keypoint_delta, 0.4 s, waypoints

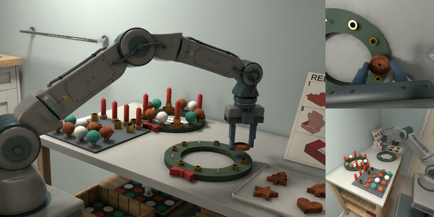R 259 432 1125, 1 100 0, 99 -1 14, 51. Base. Camera 491, 1 28 96, 100 -3 0

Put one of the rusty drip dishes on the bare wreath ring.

R505510500503501501494501500 B500500500
